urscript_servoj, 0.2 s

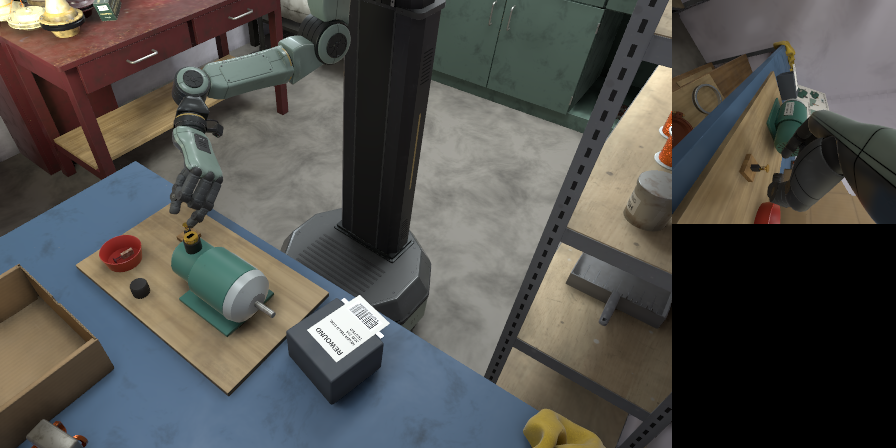R joints 12 1 92 55 -65 -122, 617 50 81, 70 4 -72, 8 99 13, 27, tips 19 24 148, 20 88 150, 8 52 90, -13 48 80. Torso joints 789. Base. Camera 976 764 771, -54 -47 -70, -66 75 0
servoj([0.2148, 0.0234, 1.6113, 0.9557, -1.1304, -2.1229])
rq_move(196)
set_thumb([0.019, 0.024, 0.148])
set_index([0.020, 0.088, 0.150])
set_middle([0.008, 0.052, 0.090])
set_ring([-0.013, 0.048, 0.080])
set_torso([0.789])
set_base([0.000, 0.000, 0.0000])

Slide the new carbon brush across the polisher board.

servoj([0.2145, 0.0235, 1.5984, 0.9603, -1.1229, -2.1343])
rq_move(204)
set_thumb([0.019, 0.028, 0.148])
set_index([0.020, 0.084, 0.150])
set_middle([0.007, 0.052, 0.090])
set_ring([-0.013, 0.048, 0.079])
set_base([0.000, 0.000, -0.0001])
